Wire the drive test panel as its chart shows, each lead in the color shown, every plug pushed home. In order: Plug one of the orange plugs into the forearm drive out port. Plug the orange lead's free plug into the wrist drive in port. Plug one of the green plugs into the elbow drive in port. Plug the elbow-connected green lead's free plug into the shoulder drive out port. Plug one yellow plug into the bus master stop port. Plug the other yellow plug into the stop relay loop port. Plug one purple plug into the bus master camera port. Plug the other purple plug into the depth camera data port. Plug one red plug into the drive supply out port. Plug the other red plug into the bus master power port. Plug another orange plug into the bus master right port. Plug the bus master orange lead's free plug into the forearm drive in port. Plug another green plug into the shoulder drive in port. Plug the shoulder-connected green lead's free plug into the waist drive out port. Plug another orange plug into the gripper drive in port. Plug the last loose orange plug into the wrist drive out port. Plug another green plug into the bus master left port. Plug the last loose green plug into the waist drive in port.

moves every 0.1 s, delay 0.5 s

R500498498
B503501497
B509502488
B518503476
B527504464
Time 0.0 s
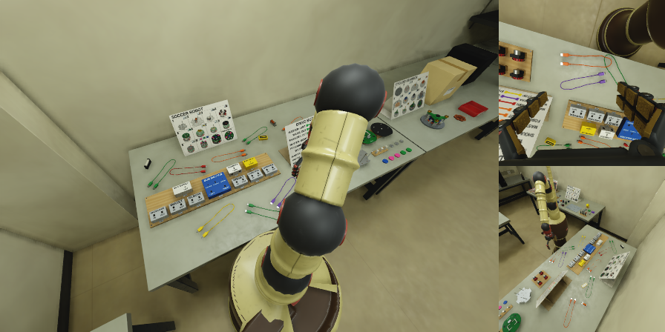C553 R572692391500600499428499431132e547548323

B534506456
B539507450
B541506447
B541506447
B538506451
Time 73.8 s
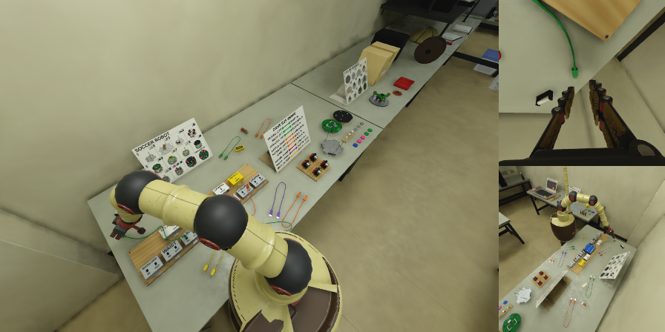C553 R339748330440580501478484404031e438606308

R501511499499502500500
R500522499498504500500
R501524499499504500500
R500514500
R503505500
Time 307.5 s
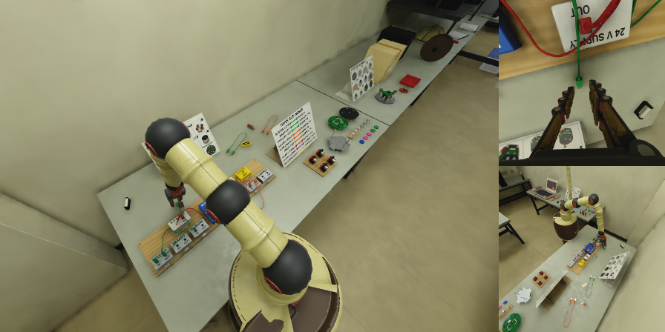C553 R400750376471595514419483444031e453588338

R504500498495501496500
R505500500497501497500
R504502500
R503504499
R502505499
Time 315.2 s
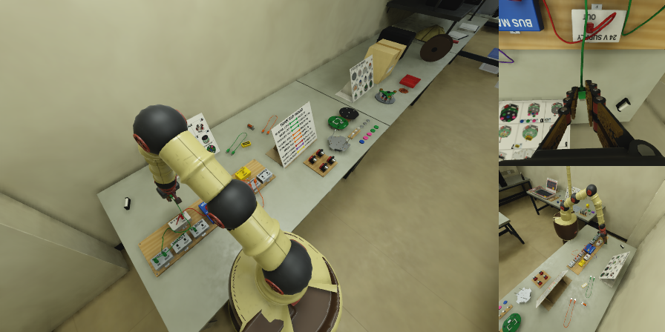C553 R400726372471592527435502424015e458567324

R512493474515489478500
R512495474513490477500
R513498474511490475500
R512498474509491474500
R512500474506492473500
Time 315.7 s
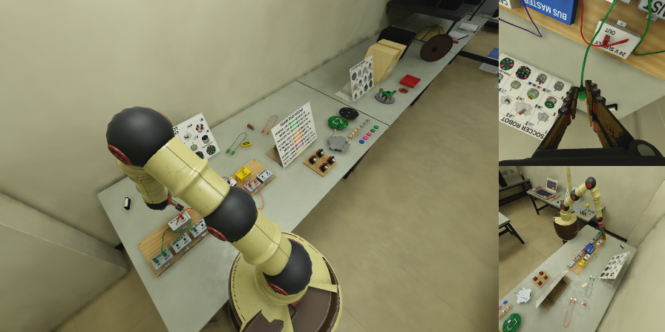C553 R405715361479584551462541417015e454560307

R512501475504493472500
R512502475501494472500
R511503475499494472500
R511505475497494472500
R511508475495495472500
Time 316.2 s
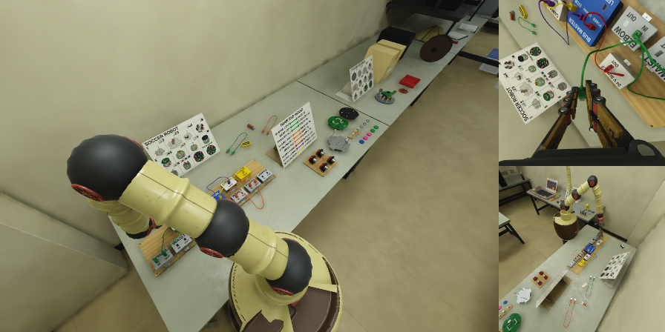C553 R410713348502575566501566425015e446564293

R511511475493496472500
R510514476492496473500
R509520480490497474500
R508525484489497474500
R507528488488498476500
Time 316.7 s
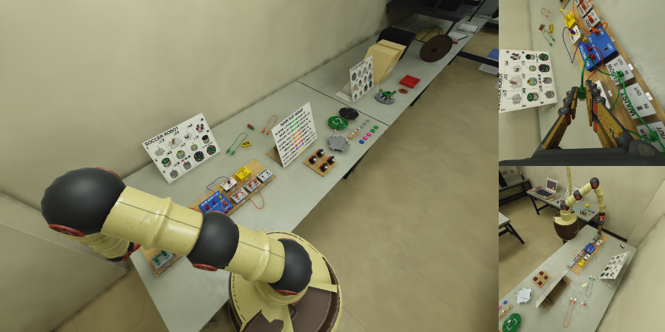C553 R416715335533566568545552427015e437574283

R506528491489498480500
R505528494492499488500
R504528496496499494500
R503522498
R502515499499500500500
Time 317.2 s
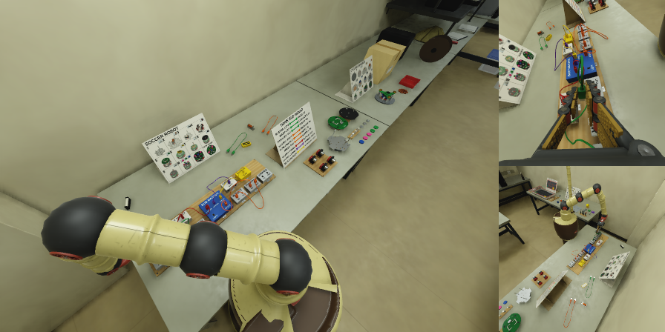C553 R419725326556556561565516426015e426594281

R501506500
hold
hold
hold
R501499500
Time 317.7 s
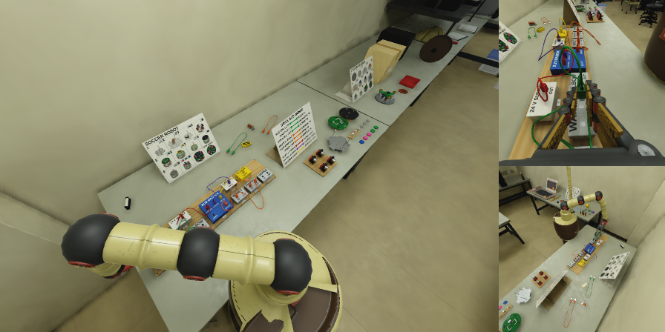C553 R421738323565551557567498426015e422608281

hold
R501499501
R500499501
hold
hold
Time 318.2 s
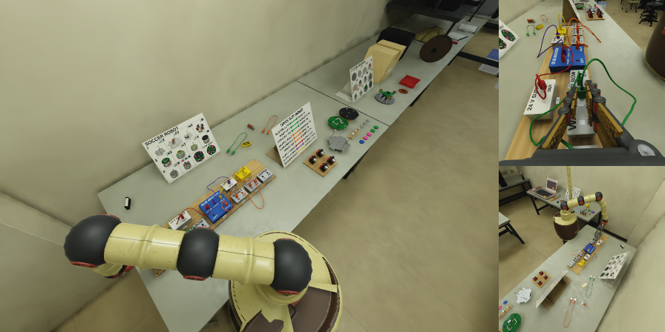C553 R421740323564552556567497426015e422609281

hold
hold
hold
hold
hold
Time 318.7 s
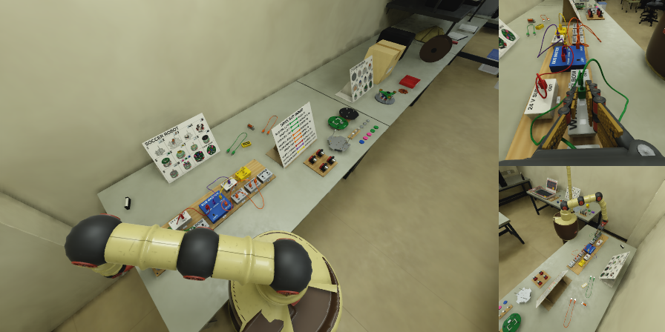C553 R420740323565552556567497426015e422609281

hold
hold
hold
R501501499
R500503498501500500500
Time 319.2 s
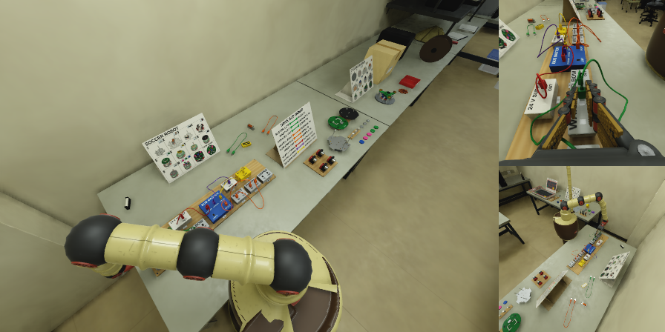C553 R420740323564552556567497426015e422609281

R499504498
R499503498
R500503499
R501502500500500500500
R502501501
hold
R502500500
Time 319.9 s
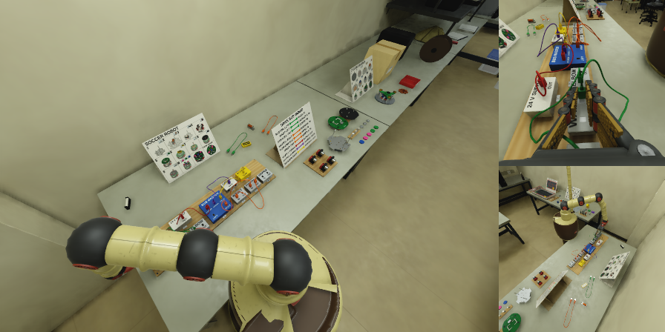C553 R420742323565551557567498426015e421612281

R502500500
R502500500
R502500501
hold
R503500501
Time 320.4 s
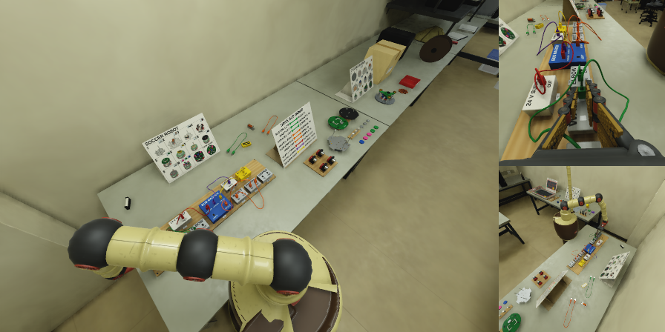C553 R420744323565551557567498426015e421613281

hold
R503500500
R502500500
R502500501
R502500501
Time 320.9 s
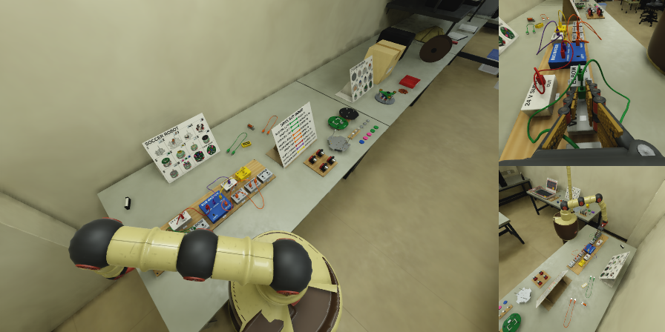C553 R420745323565551557567498426015e421614281

R502500501
R502500501
R503501501
R502498500
hold
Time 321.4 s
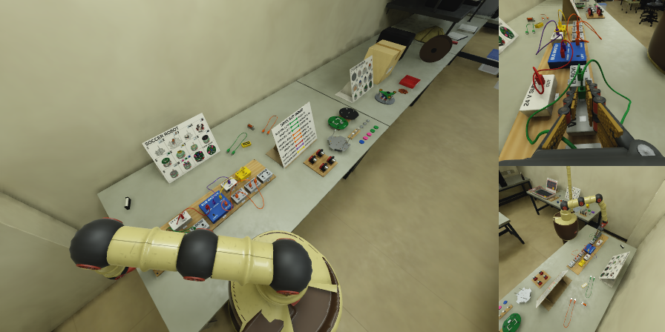C553 R420745324565551557567498426015e420614281

hold
hold
hold
hold
R501499500
R501501500
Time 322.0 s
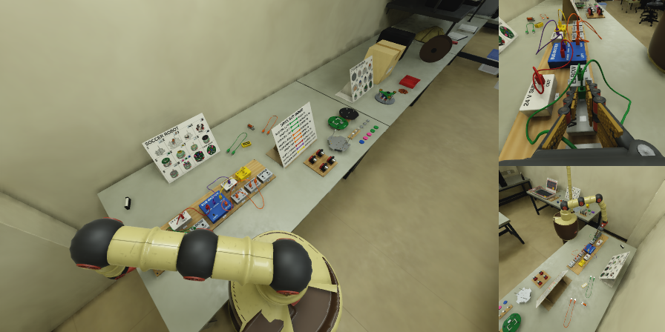C553 R420745324565551557567498426015e421614281

R501503500
R501504500
R501505500499500501500
R501505500
R502506500498500502500
R502508500498500503500
R502509500
R502509501498500502500
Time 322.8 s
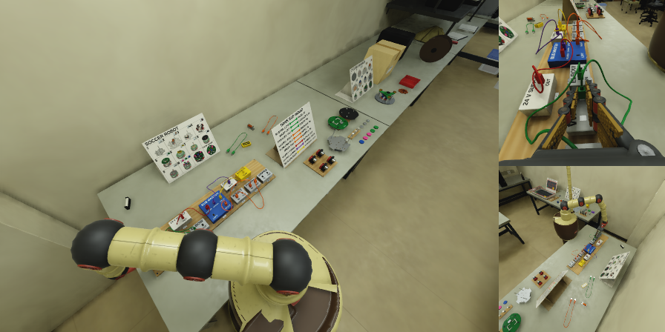C553 R420747324565550557567498425015e420616281

R502509501
R502509501498500502500
R501499500500500500500
R501499500499500501500
hold
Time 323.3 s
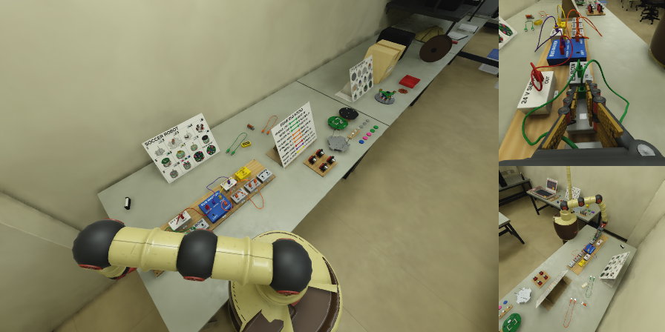C553 R419748324564552556567498426015e419617282

hold
hold
hold
R502498500500500500500
hold
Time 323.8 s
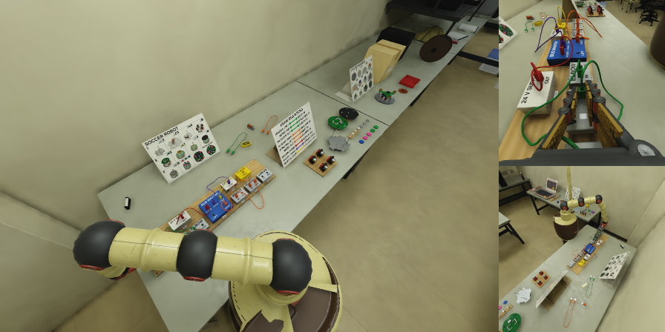C553 R420748324565552556567497425015e420616282

hold
hold
hold
R502498500500500501516
R502499500499500501500
